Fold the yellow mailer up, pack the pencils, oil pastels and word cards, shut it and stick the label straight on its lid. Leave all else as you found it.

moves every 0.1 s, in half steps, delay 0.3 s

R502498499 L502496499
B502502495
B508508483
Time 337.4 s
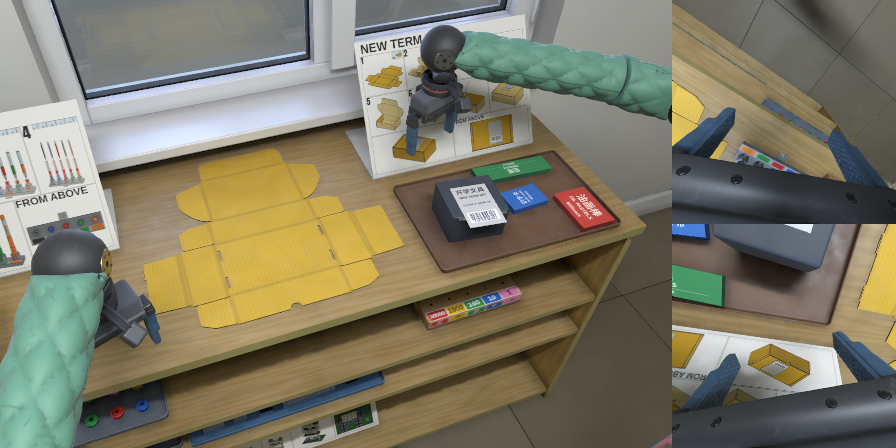C546 R553699505500600500425500434110e677661484 L422694366500600500425500434110e439656241

B515515467
B521521453
B525525443
B528527437
B530528434
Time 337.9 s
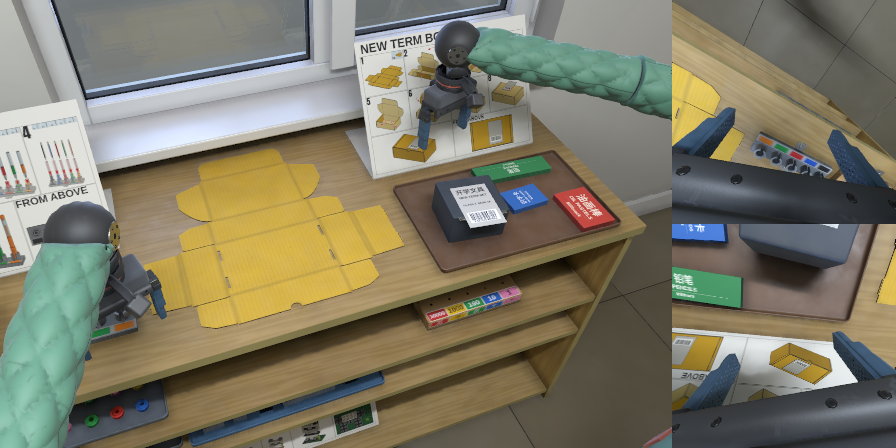C546 R562699511500600500420500440110e682661482 L421694382500600500420500440110e431656253

B528527438
B524524446
B518517460
B511510475
hold
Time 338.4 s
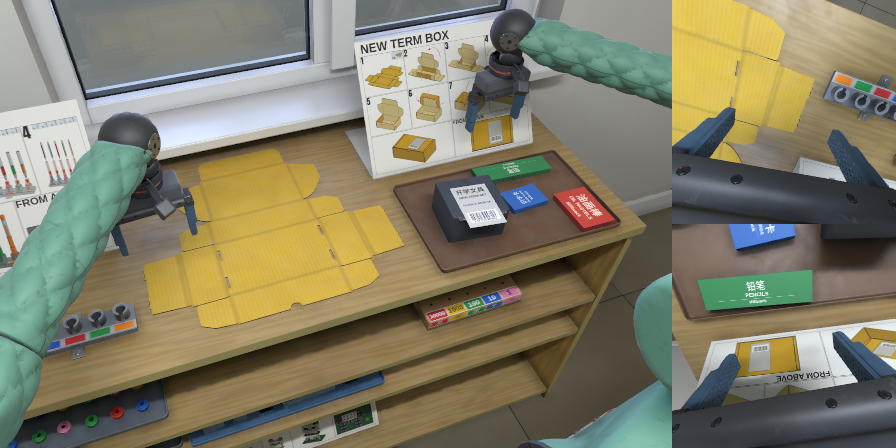C546 R592700523500600500408500460110e703661467 L425694430500600500408500460110e406656302

hold
hold
hold
hold
hold
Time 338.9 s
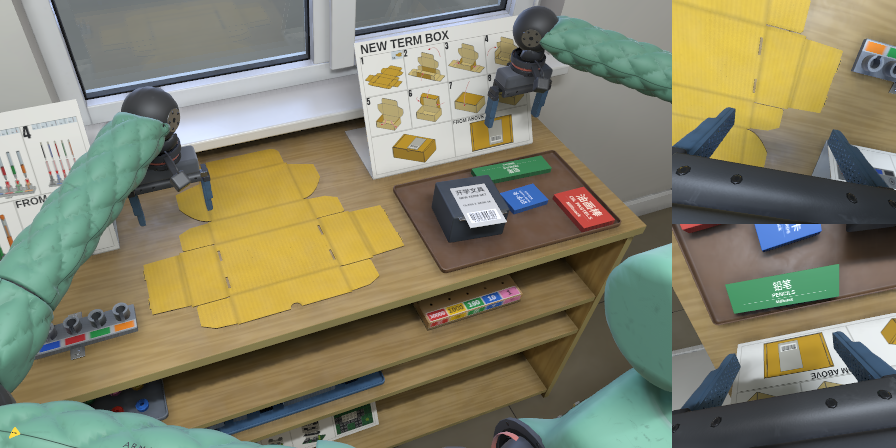C546 R601699525500600500406500466110e710661461 L429693442500600500406500466110e400656320

hold
hold
R503496498 L503496498
hold
R488496484500494500460 L504496491500510500460
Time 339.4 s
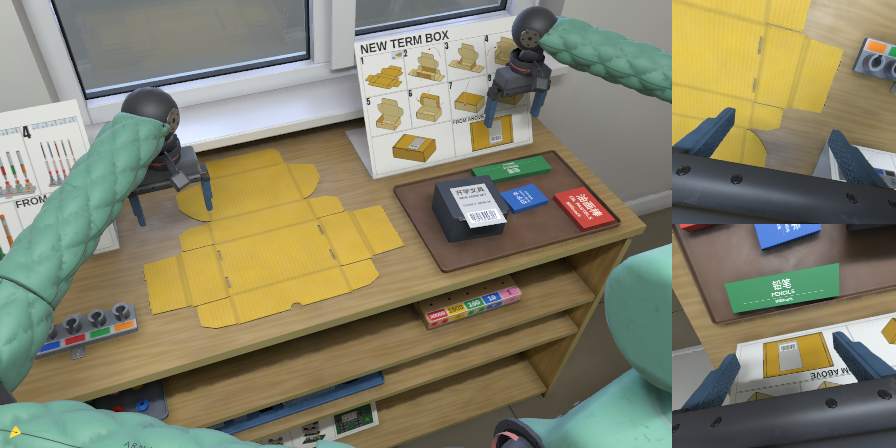C546 R601699525500600500406500466110e709661461 L429694443500600500406500466110e400656320

R458488443500482500460 L511496466500532500460
R433480407500472500460 L516496447500552500460
R422476393500468500460e460494518 L518496439500560500460
R423478399500468500460e452488521 L517496442500558500460
R421480398498466501460e444490523 L519496441500558500460
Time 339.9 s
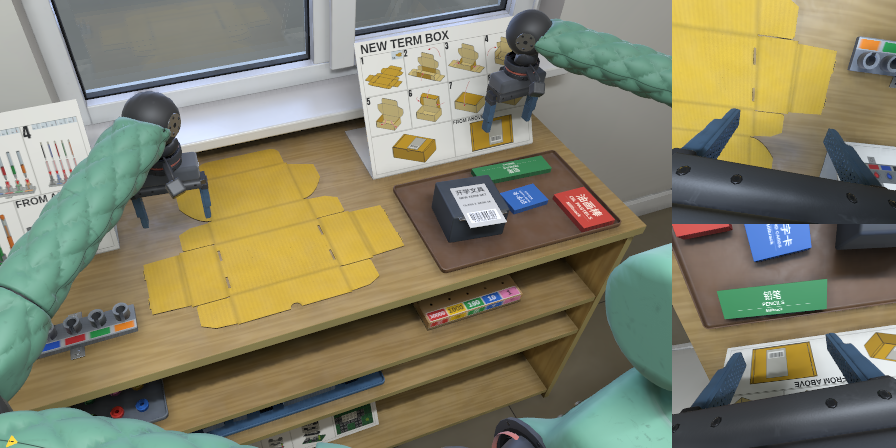C546 R594698517500600500410500457085e708661462 L430694438500600500402500482089e399656318

R423482399498468501460 L520496442500558500460e498502460
R425480398498468501474 L520496442500560500470
R426478400500468500500 L520494442500558500500
R422480397500466500500 L520496442498560501500
R422478397498466501500 L516496452498550501500
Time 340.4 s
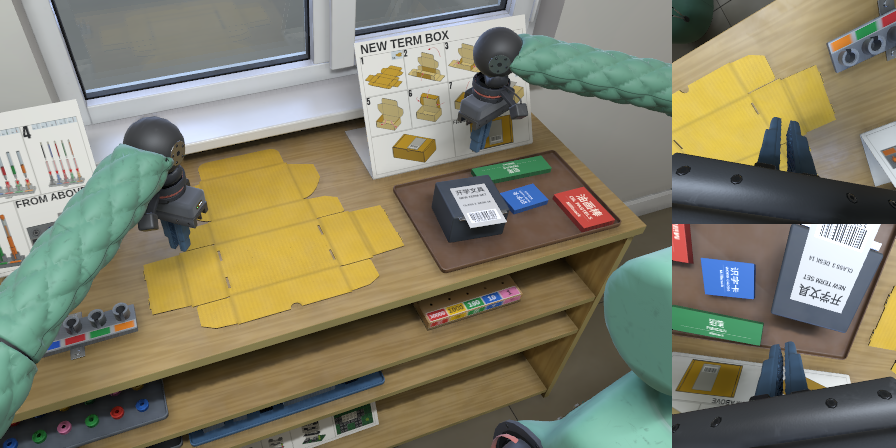C546 R573693490500600500427500432000e697657466 L435694422500600500407500537000e398658304

R426480400498468501500e415492521 L510498473499526498500
R426480400498468501500e409484518
R425480398498468501500
R422486404498468501500
R414498418500464500500
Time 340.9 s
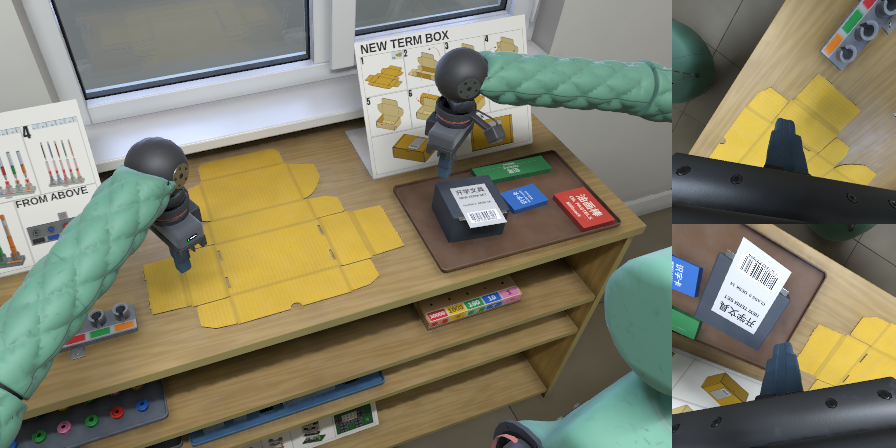C546 R553688465500600500449501414000e677654472 L438694411500600500429500571000e398660293

R408518440500462500500
R412538472498466501500e403524503
R430544494499474503500
R469524502501488502500
R494504501
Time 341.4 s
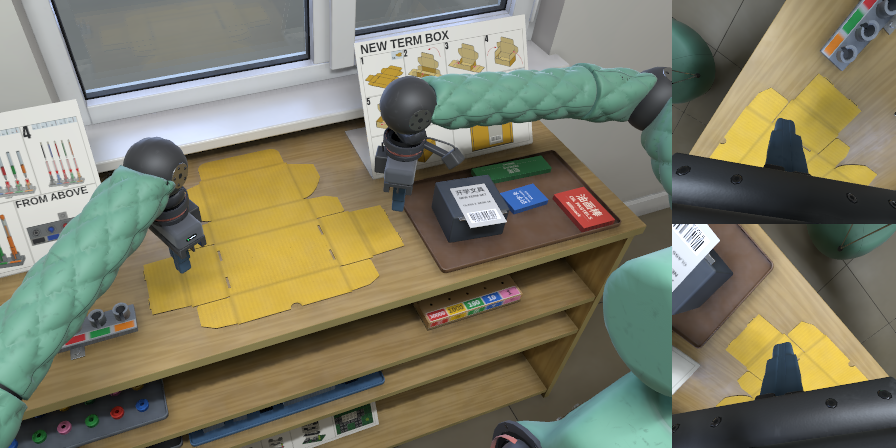C546 R527689441501600500483500401000e649652476 L438694411500600500429500571000e398660293

hold
hold
hold
hold
R504496500 L504494500
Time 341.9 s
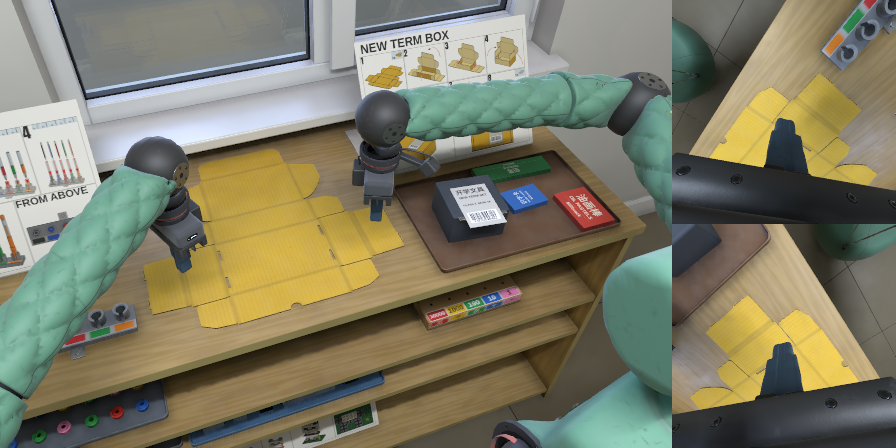C546 R520693441500600500491500400000e640655476 L438693411500600500429500571000e398660293

hold
hold
hold
R510548501 L495548496
R518600503 L489600493
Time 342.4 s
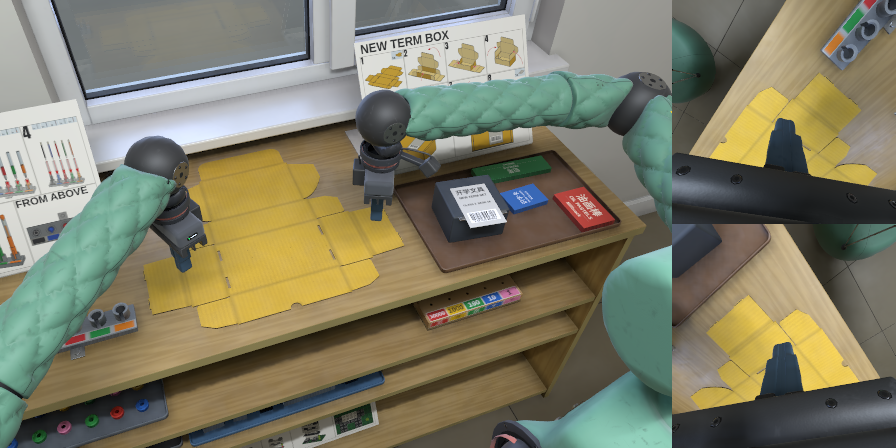C546 R520693441500600500491500400000e640655476 L438693411500600500429500571000e398660293

R520618502 L489616493
R520608502e517562502 L491606492501500502500e500518488
R517584502e513550499 L493584492
R513560499e506538499 L494558494
R506538499 L500536496
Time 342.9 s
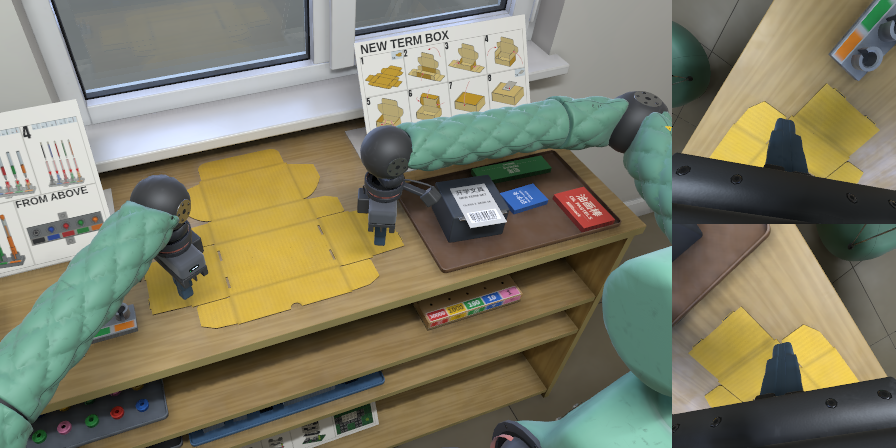C546 R523714442500600500491500400000e644665476 L436714410500600499429501571000e398664290

R499520498 L502520499
R496506498 L505506501
R496502498 L507500500
R494500497 L513498502
R493500495 L514498504
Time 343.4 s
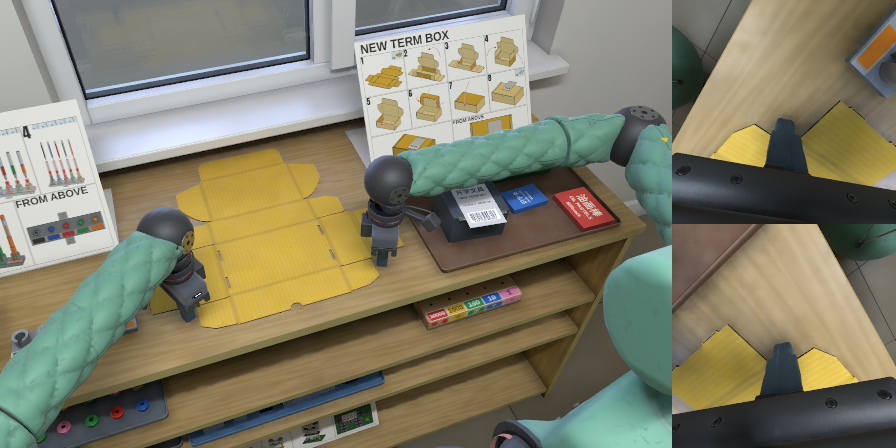C546 R525727442500600500491500400000e646673476 L435727409500600500429500571000e398666288

R494496494 L508494502
R498490497 L504488500
R498484497 L506482499
R498476497 L509476499
R495470496 L513470502
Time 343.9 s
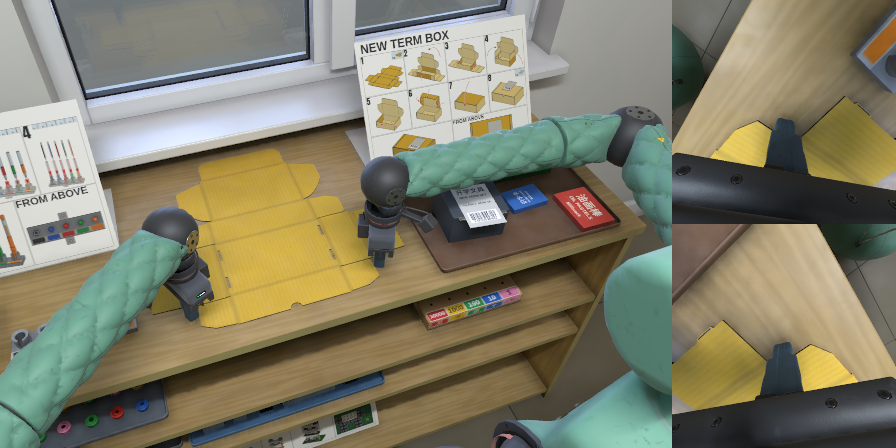C546 R523726441501600500491500400000e644674476 L436726410499600500429500571000e398666289

R490466494 L515466505
R482462492 L523462508
R472462488 L531462510
R461470483 L543470515
R451480480e445490497 L552478518
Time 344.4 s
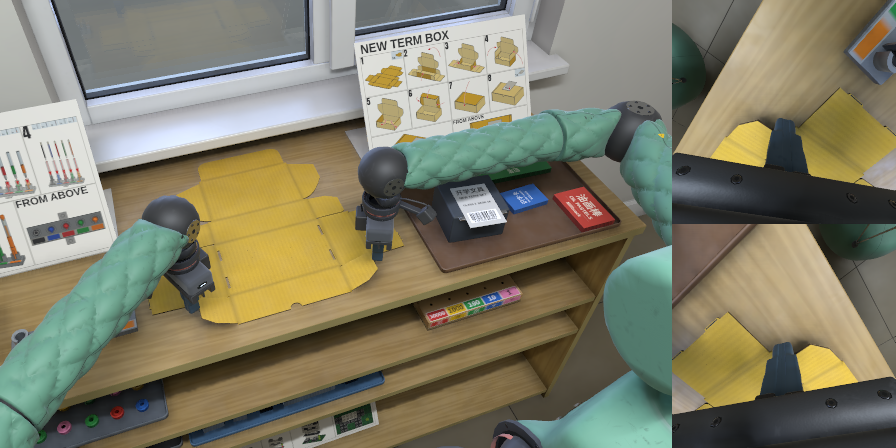C546 R522720441501600500491500400000e643671476 L438720410499600500429499571000e398665290

R446492478 L558490520e500494553
R447496480 L556496521
R454506480 L554506517
R459516480 L549516513
R465522483 L542522513
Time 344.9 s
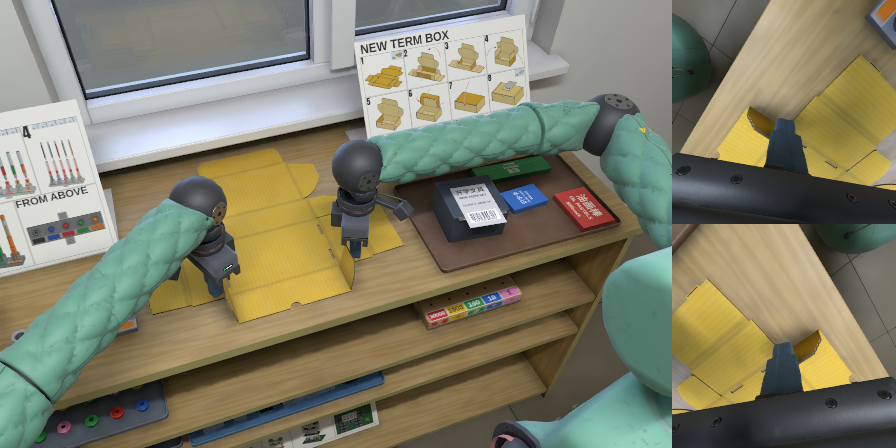C546 R510715437501600500491500400000e631666475 L449714415499600500429500571000e398664299

R471526486 L534526511
R481530490 L525530507
R489530493 L516530504
R496522498 L508522502
R499512498 L503510501
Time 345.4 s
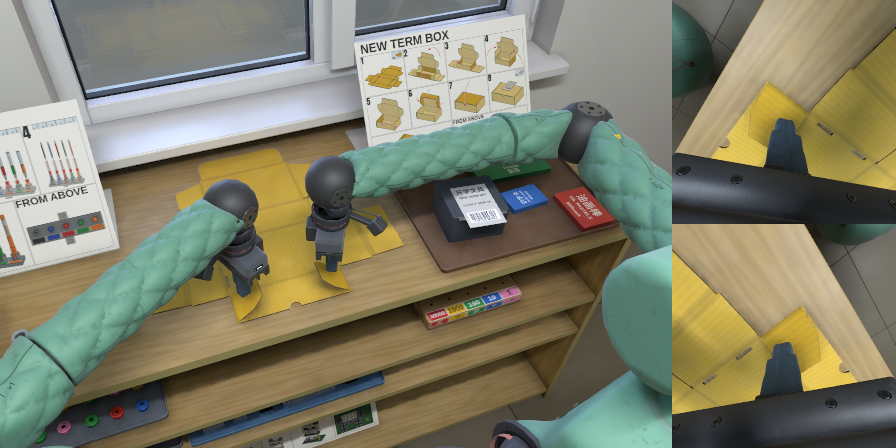C546 R499721433500600500491500400000e619669473 L460721418500600500429500571000e398665309

R502504499 L502502499
R503500501 L501498497
R508480502 L495480496
R519456505 L483456491
R539438512 L466438485e499482475
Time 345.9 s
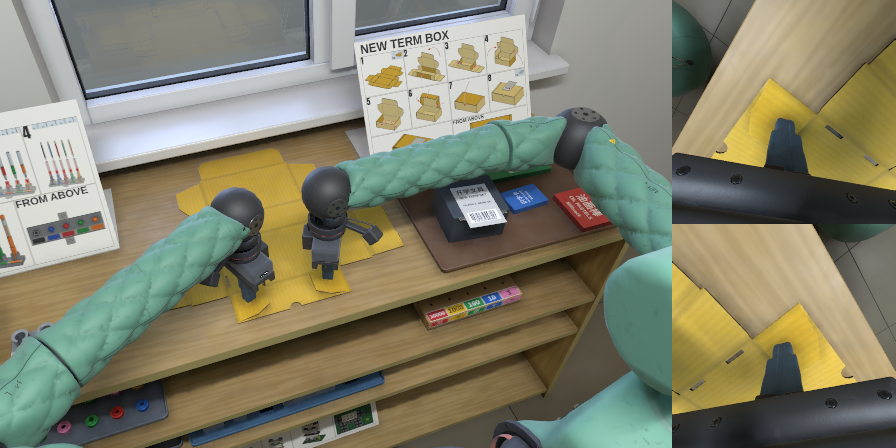C546 R498724432500600500491500400000e617672473 L462725419500600500429500571000e398666310

R557434518 L450432478e500482463
R565446520 L442444476e500492461
R560462528 L440462484e500498463
R529480562e536496507 L438480529e501496509
R499494595e520498502 L441492573e501496557
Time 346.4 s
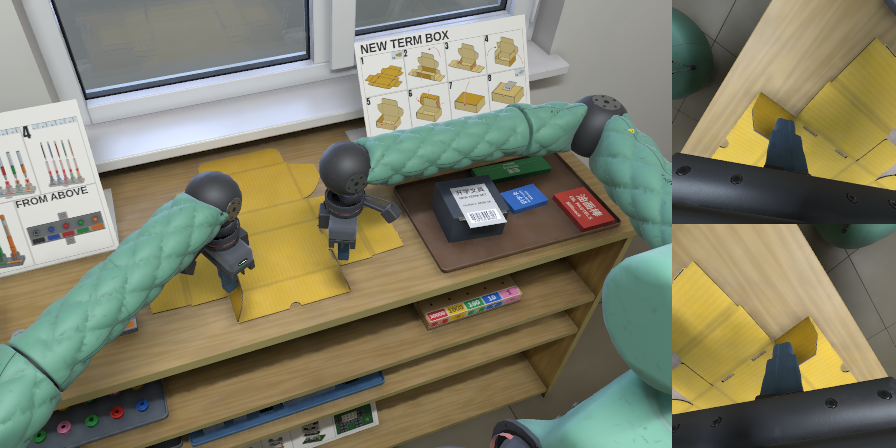C546 R507712436500600500491500400000e625666475 L452712415500600500429500571000e398663304

R487500614e503502501 L440500597
R487502614e497506499 L440500597e506500587
R487498609e490500499 L443498593
R487498609 L442498591
R487494598 L448494583
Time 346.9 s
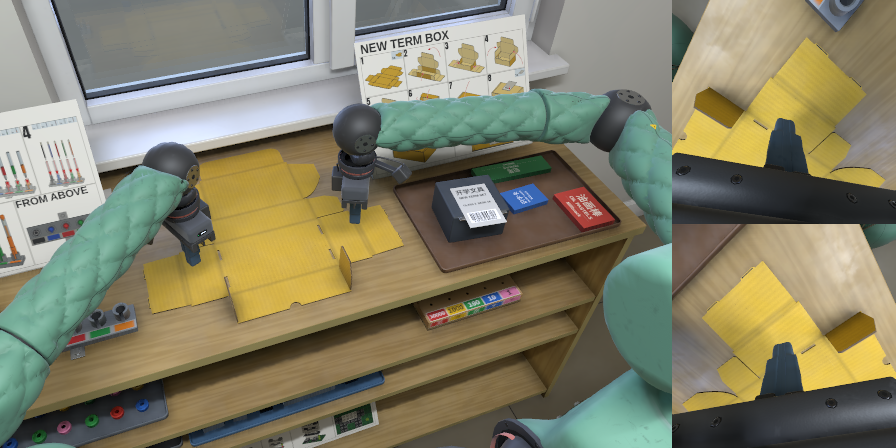C546 R511709455500600500491500400000e635664476 L437709428500600500429500571000e398661308

R492496586 L456496572e513496575
R496498549 L476498542
L495496515
L502496499
hold
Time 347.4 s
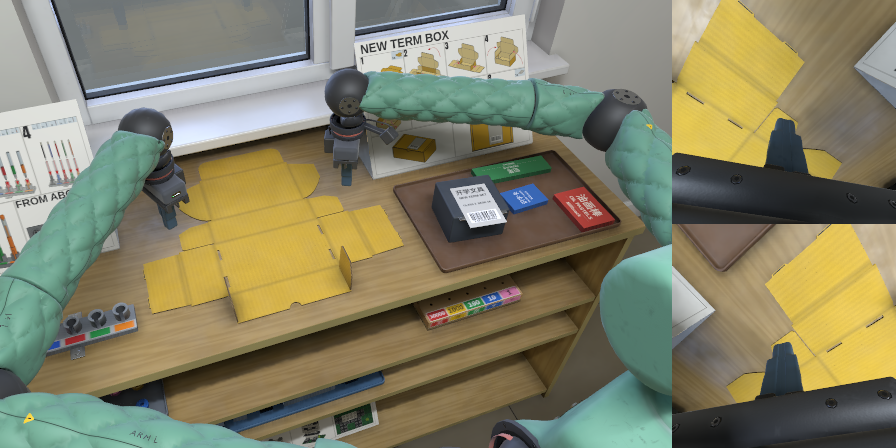C546 R508709484500600499491499400000e634664476 L421709452500600499429501571000e401661326

hold
hold
hold
L504496500
hold
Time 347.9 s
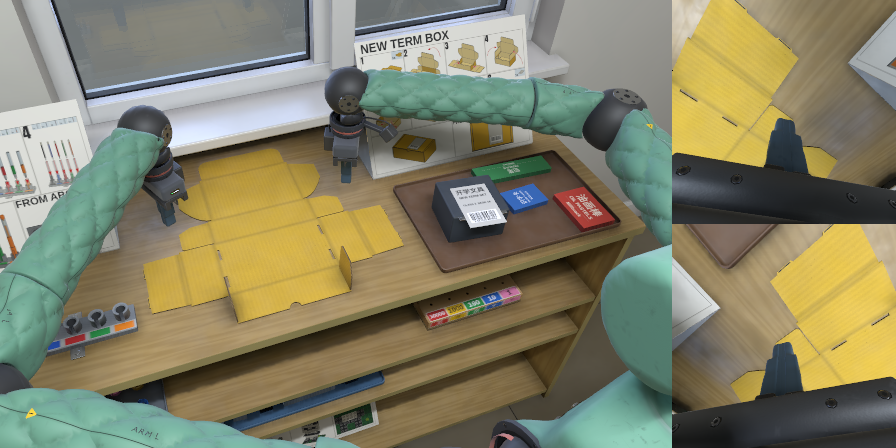C546 R507709485500600500491500400000e634664476 L421709453500600500429500571000e401661328

hold
hold
R505538509 L493536504
R507574517498500501500 L485574511
R506576518e495546499 L485576511
R504552511e490526499 L491552508500502500500
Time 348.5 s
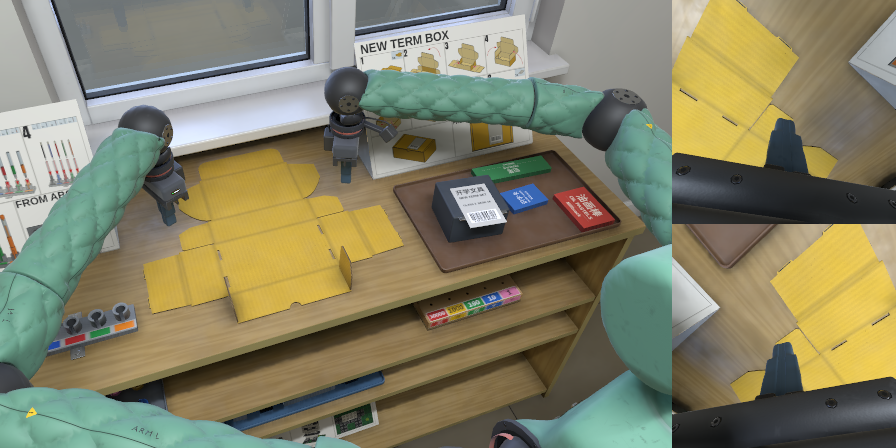C546 R507709485500600500491500400000e633664476 L421709453500600500429500571000e401661328

R505530501 L498528501
R503518498 L503516498
R499502498 L505502501
R496502498 L508502502
R493502495 L511498503
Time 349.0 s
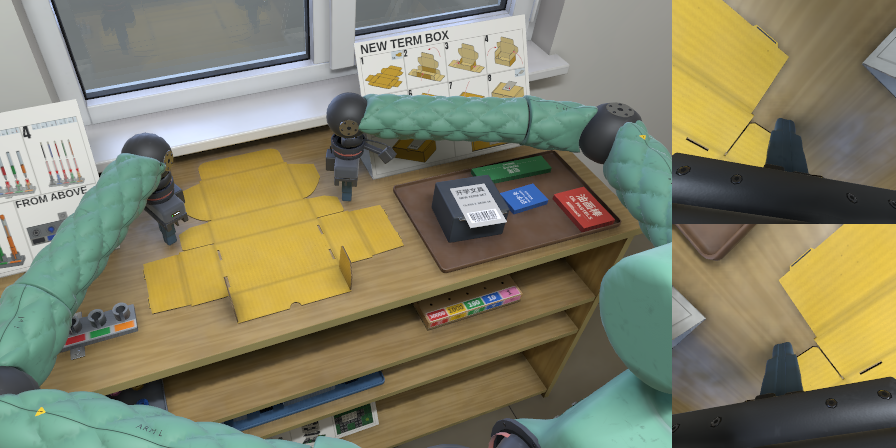C546 R508726488500600499491499400000e635672476 L418726455500600500430500571000e401667329

R490500494 L511498503
R491496496 L507494500
R496492498 L504488500
R498484497 L505482501
R497476495 L507476500e505494516
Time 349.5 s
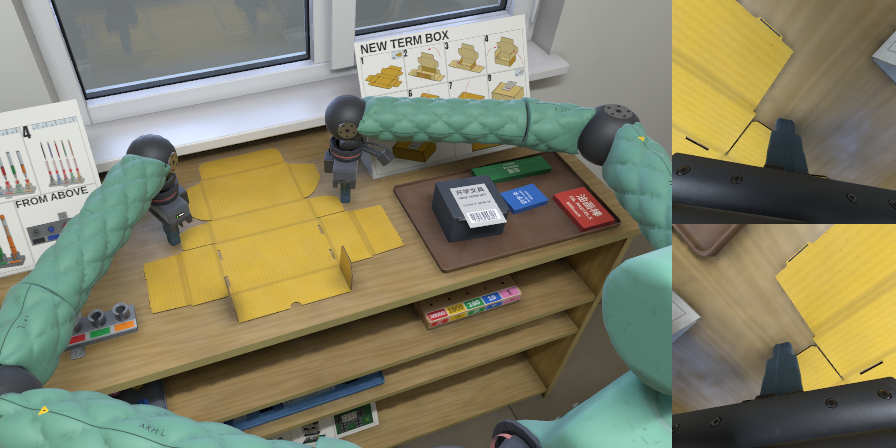C546 R507727488500600500491500400000e633672476 L419727456500600500430500571000e401667331

R493468495 L512468500e505490516
R489464493 L515462503e505492520
R482464489 L525462507e506496522
R471464486 L532462512e507496528
R461470483 L543470515e509496536
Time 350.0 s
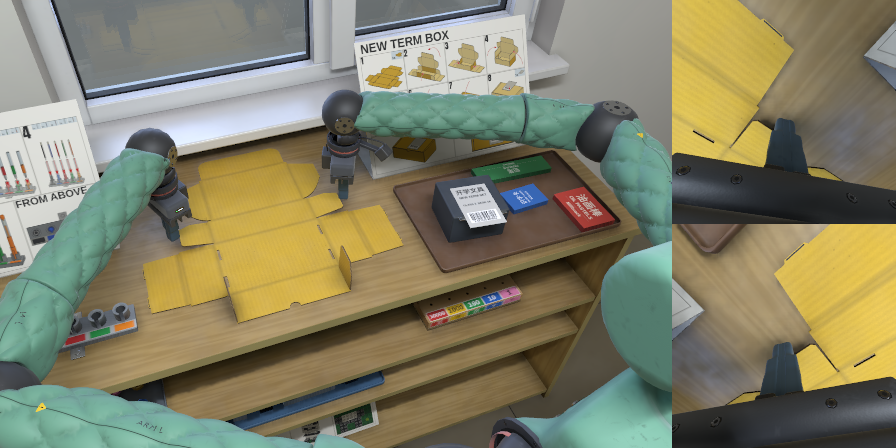C546 R506723488500600500491500400000e632670475 L420723456499600500430500571000e401665331

R451478480 L552480518e510496538
R446494478 L560492521
R447500480 L555498519
R451506480 L554506517
R459514480 L549514513
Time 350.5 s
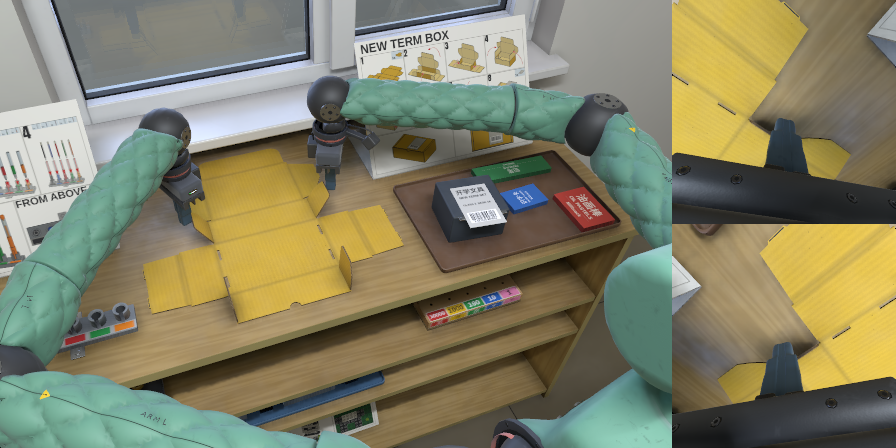C546 R498714484500600500491500400000e624666474 L428714459500600500430500571000e403662335

R464522482 L541520511
R471526486 L534526511
R481528490 L523530508e508512521
R489530493e474522492 L516530504
R496522498e483516494 L509518499
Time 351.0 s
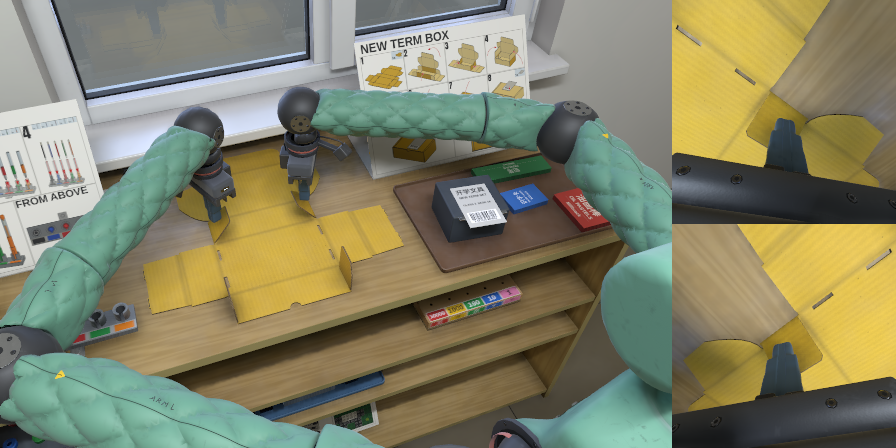C546 R485718480500600499491499400000e611668471 L441718464500600500430500571000e405664343

R501512497e484510496 L505510497
L502504499
R504500500 L500498500
R510480501 L494480497
R519458505 L484456493
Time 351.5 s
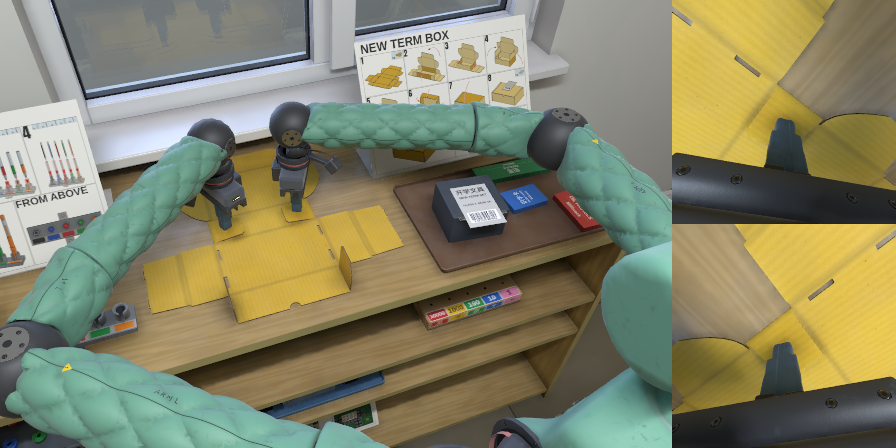C546 R481724478500600499491499400000e608671470 L445725465500600500430500571000e406665345

R538438510 L469436486
R557432518 L451432480
R566444522 L439442475
R560462521e543486510 L443460477e497500490
R537482513 L464480486e498498492
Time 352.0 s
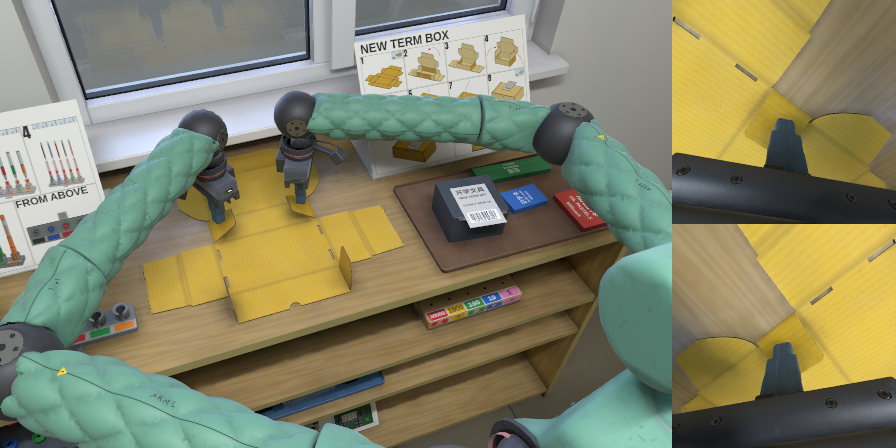C546 R484719479500600499491499400000e612667472 L442719464500600500430500571000e405663342

R514490504 Le502496508
hold
hold
hold
hold
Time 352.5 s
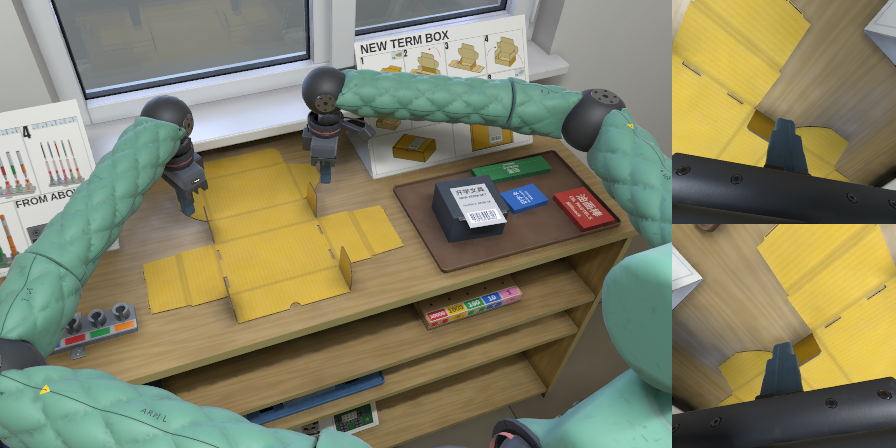C546 R497709484500600499491499400000e623663474 L429709460500600500430500571000e403660336

R503496498 L502494496
R503496498 L502494496
hold
hold
R516480468506514503540 L500484504498522489540
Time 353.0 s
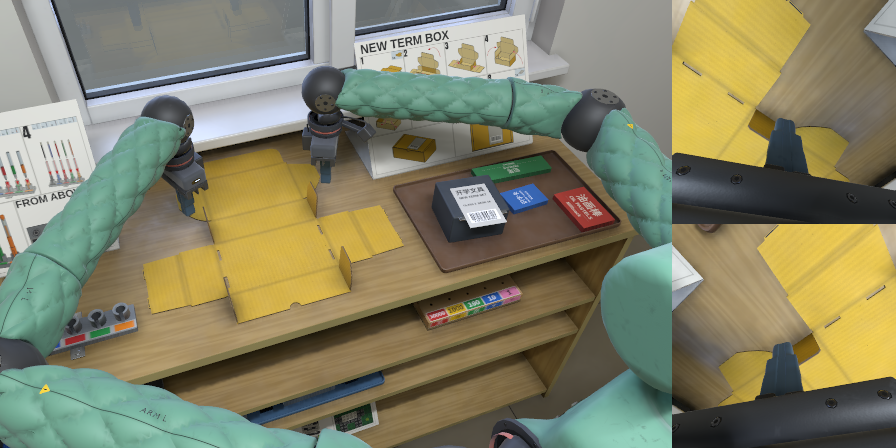C546 R497709484500600499491499400000e623663474 L429709459500600500430500571000e403660336

R526462437513530506540 L499474510497544479540
R527460427516536512540 L500472512495552475540
R524470429516538516540 L502476511495556475529
R517482437515536519500 L505484509497556479500e513506543
R512488445516534521500e517496502 L506490506498554480500
R510492446516534523500 L509490504500556479500
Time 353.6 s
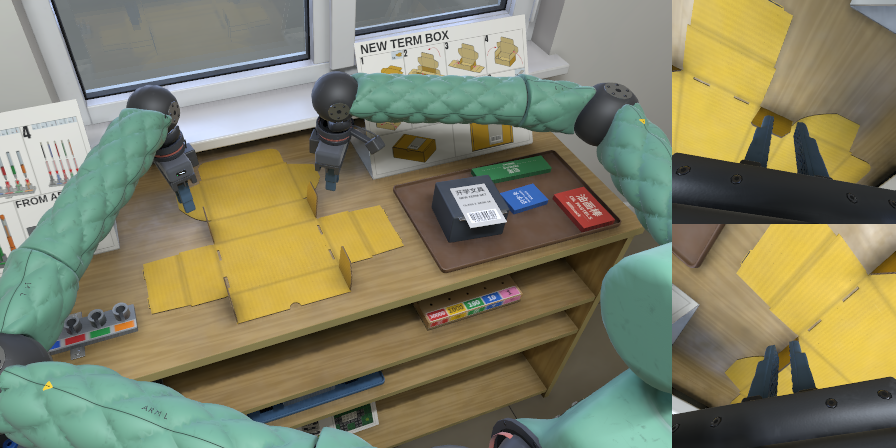C546 R500704475497600506477505403015e629660475 L429705461510599497447508584025e404661338

R510496446517534525500 L511494503500556479500
R508498449517532525500 L511496503498556480500
R508498449517532525500 L512496505498556480500e520510551
R510498448517534525500 L511498503499556482500e520504551
R509496447517534525500 L513498502499558482500e521482545
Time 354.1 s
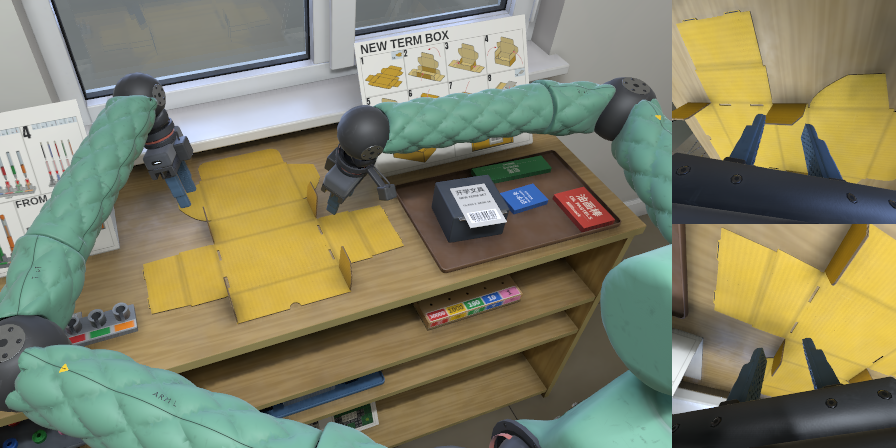C546 R504701458481594528441512420044e635658475 L430702463527595483505516599044e406663346

R507496448517534525500 L514502501499556482500e523460549
R508498449518532524500 L513500502499556482500e527450551
R509502451518532524500 L512502500498556480500e530450552
R508510454521530525500 L513506499498556480500e532456551
R505530465527522523500 L513516499495554480500e531488554
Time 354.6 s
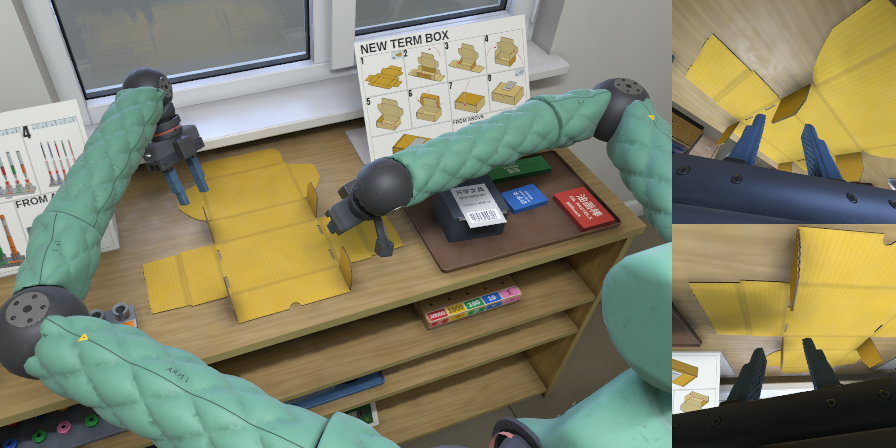C546 R505701444473582550417506445044e631658475 L433703464530589466558511581044e410658356

R503546477531514521500 L514528496492550479500e527520556
R503554489530508515500 L513554490485536481500e528528557
R502548496524502509500 L510570485478518485500e532516555
R501538497517500506500 L508560486481506490500e530510552
R502526499515500505500 L507542489485500495500e525512539
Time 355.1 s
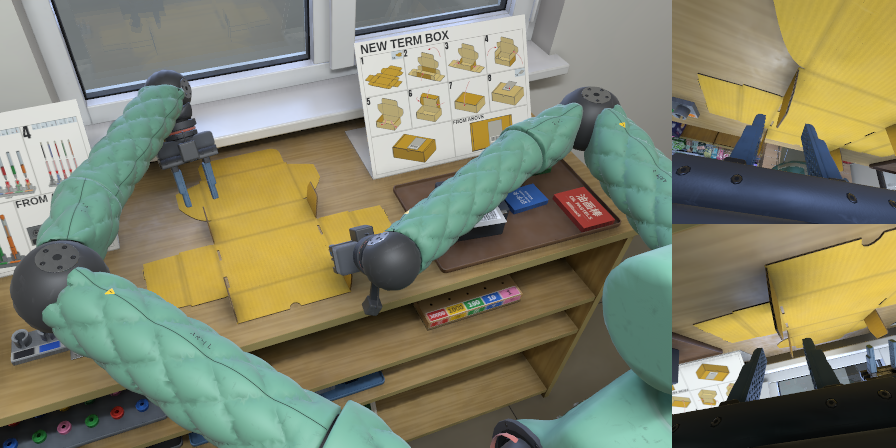C546 R507707434471561573406496466044e618662473 L436708464525582448591498541044e417650366

R502512499 L505520493e518512531
R502502499 L502504496
hold
hold
hold
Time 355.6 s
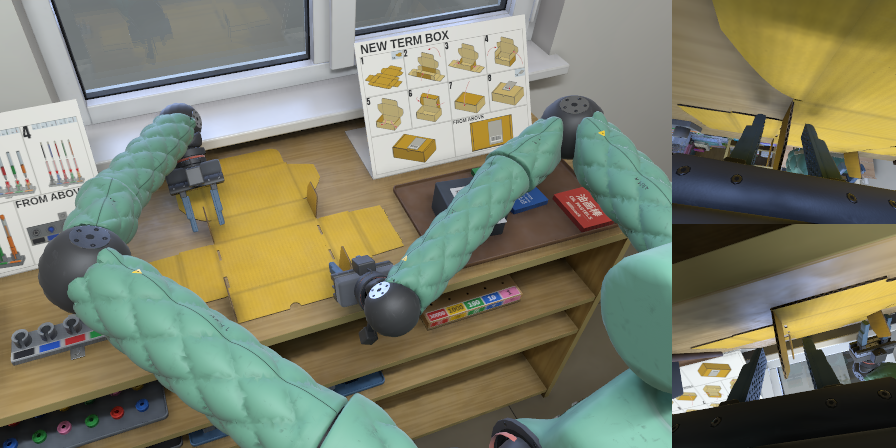C546 R506717434468547582406496466044e613665472 L437722461527570434594496534044e421651374

hold
hold
R502498499 L503498501
hold
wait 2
R502496499500500500460 L502496496500500500460
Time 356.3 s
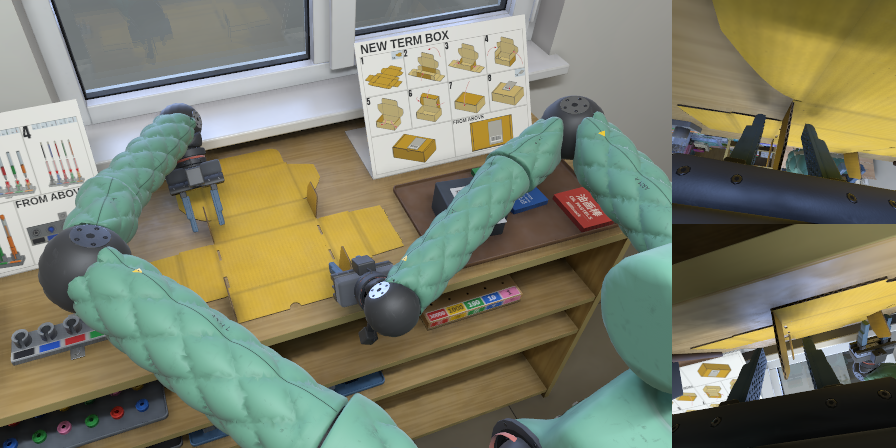C546 R506717434468547582406496466044e613665472 L437722462527571435594496534044e421651374

R502496499500500500460 L502496496500500500460
R502498499501500502460 L502496499500500500460
R502498499501500502462 L502496499500500500478
R502498499500500500500
L502496499
hold
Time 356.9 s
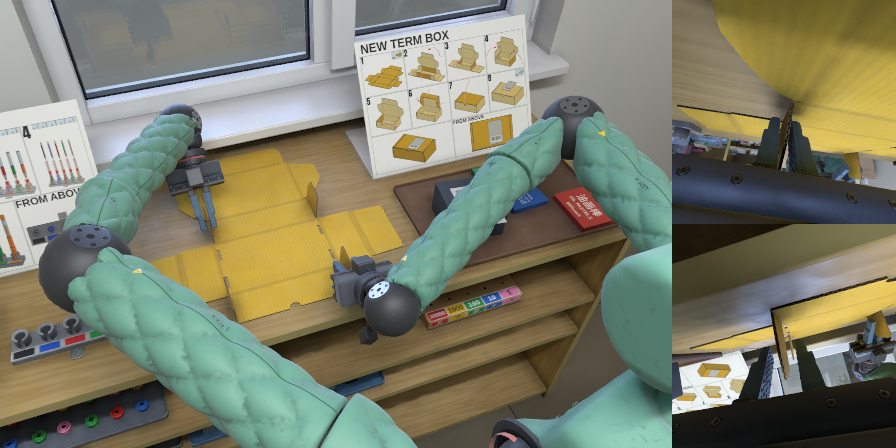C546 R506717434468547582406496466027e613665472 L437722461527570434594496534012e421651374

hold
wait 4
R504496495497500499500 L504496495504500502500
R507494489491500496500 L508494486509500504500
R509494488487500494500 L510492481512500505500
R507492492483500494500 L509492483515500505500
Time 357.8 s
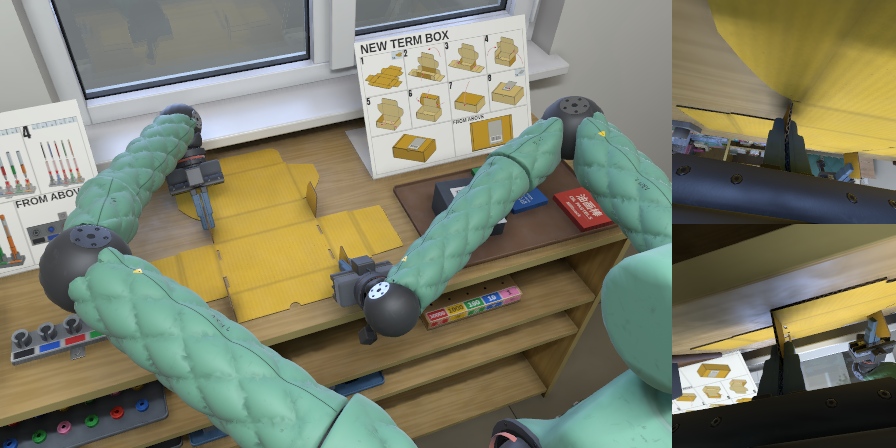C546 R506717434468547582406495466002e613665472 L437722462527570434594495534002e421651374

R504492500473500490500 L509490488523500508500
R501492509463500487500e535516508 L506488490532500512500e479482455
R496492516453502483500e536520507 L505488488540500514500e474480443
R494492522445502481500e536528507 L504486486547500517500
R493494525441502478500 L505486485550502519500
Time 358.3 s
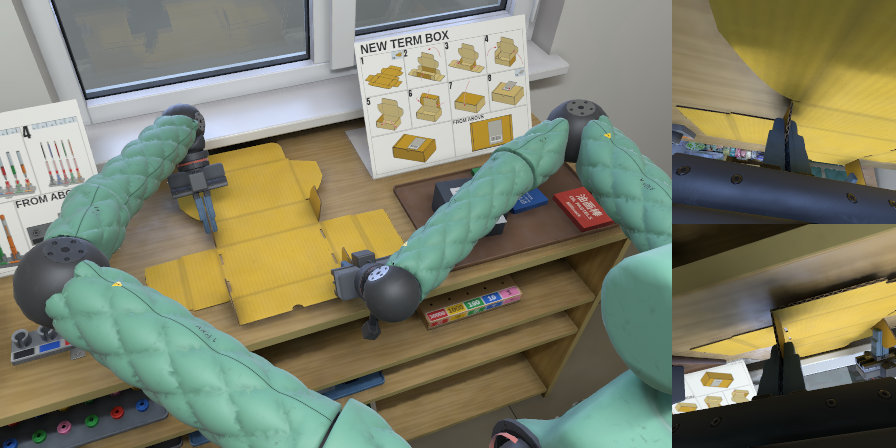C546 R507716432471561574406496466002e617668473 L439721458523580445594496534002e416648365

R491496528436502477500 L507488484555502519500
R491500528436502477500 L508490482555502519500
R491506528439502478500 L508492477550500519500e474508411
R492510530439500478500 L508494477549500518500
R491516528443500477500e477526492 L509496479547500517500
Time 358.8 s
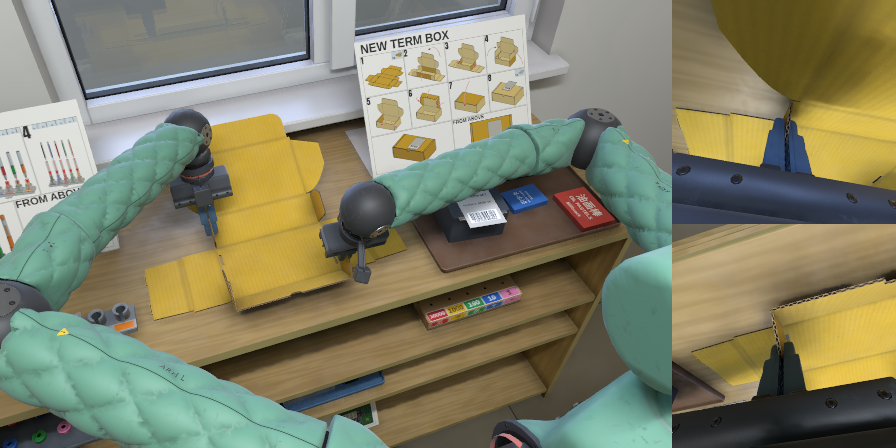C546 R505715438487594530405497468002e625675474 L440718455508599486595497532002e406643341

R492518526448498477500e474502494 L509500479545500518500
R494520522457500481500e475490496 L508502482538500515500
R497520518467500487500e475492496 L508504482534500515500
R498516513478500490500e474504494 L507506484530500513500
R500514507490500494500e481510495 L506508487528500512500
